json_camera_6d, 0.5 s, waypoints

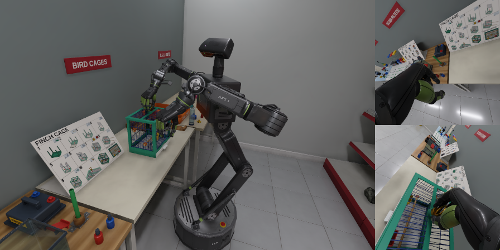R -242 -106 1217, -9 91 41, -50 31 -81, 18, tips 15 30 124, 21 63 125, 4 63 125, -13 58 121, -28 60 110. L -82 36 739, -4 91 41, 97 -5 22, 10, tips 15 -29 125, 15 -64 126, 6 -43 74, -9 -40 66, -22 -39 60. Base. Camera 691, 5 -91 -41
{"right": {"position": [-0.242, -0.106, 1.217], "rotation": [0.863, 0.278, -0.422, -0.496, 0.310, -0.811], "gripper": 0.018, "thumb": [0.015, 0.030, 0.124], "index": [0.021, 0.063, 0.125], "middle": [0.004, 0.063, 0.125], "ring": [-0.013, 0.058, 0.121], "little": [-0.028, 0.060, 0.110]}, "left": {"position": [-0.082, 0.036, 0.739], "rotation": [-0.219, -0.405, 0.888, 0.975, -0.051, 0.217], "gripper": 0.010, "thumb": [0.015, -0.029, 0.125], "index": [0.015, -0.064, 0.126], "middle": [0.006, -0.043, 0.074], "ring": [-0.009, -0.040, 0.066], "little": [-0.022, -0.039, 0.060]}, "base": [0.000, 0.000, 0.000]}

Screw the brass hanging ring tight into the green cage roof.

{"right": {"position": [-0.244, -0.107, 1.214], "rotation": [0.147, 0.412, -0.899, -0.984, -0.029, -0.174], "gripper": 0.003, "thumb": [0.017, 0.045, 0.120], "index": [0.021, 0.054, 0.122], "middle": [0.004, 0.058, 0.123], "ring": [-0.013, 0.059, 0.121], "little": [-0.027, 0.060, 0.110]}, "left": {"position": [-0.081, 0.036, 0.739], "rotation": [-0.219, -0.405, 0.888, 0.975, -0.051, 0.217], "gripper": 0.010, "thumb": [0.015, -0.028, 0.125], "index": [0.015, -0.064, 0.126], "middle": [0.006, -0.043, 0.074], "ring": [-0.009, -0.040, 0.066], "little": [-0.022, -0.039, 0.060]}, "base": [0.000, 0.000, 0.000]}
